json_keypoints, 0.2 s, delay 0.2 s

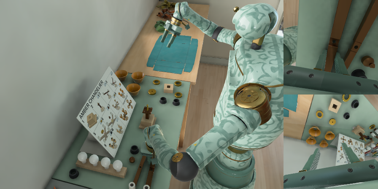R 482 -366 324, 35 33 -88, -68 73 1, 62. L 405 257 16, 0 1 -100, 100 5 0, 23. Base. Camera 247 920 1047, 22 -72 -66, -96 -27 -3
{"right": {"points": [440.3, -405.6, 429.3, 509.9, -395.9, 323.7, 453.9, -335.6, 324.4]}, "left": {"points": [404.8, 256.0, 136.2, 426.7, 258.0, 16.3, 383.4, 255.9, 16.2]}, "base": [0.0, 0.0, 0.000]}

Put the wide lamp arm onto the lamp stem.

{"right": {"points": [440.1, -405.6, 429.3, 509.7, -395.9, 323.7, 453.8, -335.6, 324.5]}, "left": {"points": [404.1, 255.5, 161.2, 414.5, 257.0, 41.3, 394.6, 256.0, 41.2]}}
